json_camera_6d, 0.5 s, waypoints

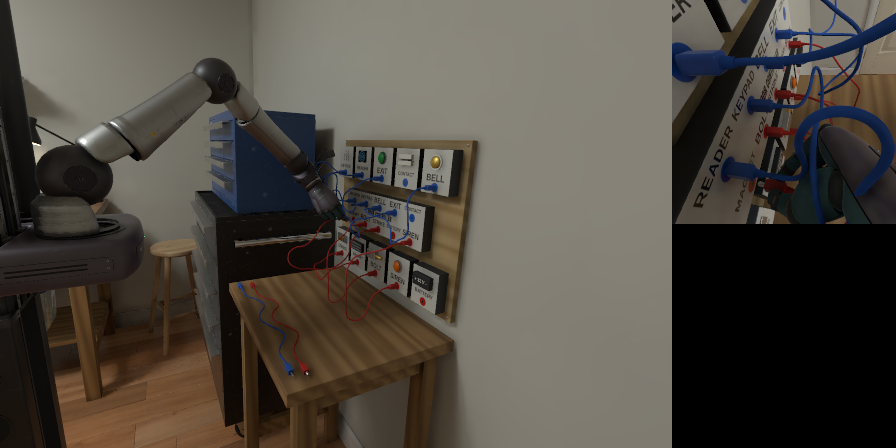R 25 -24 1100, 48 61 62, 36 51 -78, 1, tips 16 35 124, 16 58 126, 7 44 65, -10 42 58, -22 41 53. Base. Camera 456, 4 -97 -23
{"arm": {"position": [0.025, -0.024, 1.100], "rotation": [0.797, -0.604, -0.024, 0.362, 0.509, -0.781], "gripper": 0.001, "thumb": [0.016, 0.035, 0.124], "index": [0.016, 0.058, 0.126], "middle": [0.007, 0.044, 0.065], "ring": [-0.010, 0.042, 0.058], "little": [-0.022, 0.041, 0.053]}, "base": [0.000, 0.000, 0.000]}

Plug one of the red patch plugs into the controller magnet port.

{"arm": {"position": [0.027, -0.023, 1.100], "rotation": [0.743, -0.666, 0.067, 0.409, 0.373, -0.833], "gripper": 0.000, "thumb": [0.016, 0.042, 0.123], "index": [0.017, 0.051, 0.123], "middle": [0.006, 0.044, 0.066], "ring": [-0.010, 0.042, 0.058], "little": [-0.021, 0.041, 0.053]}, "base": [0.000, 0.000, 0.000]}
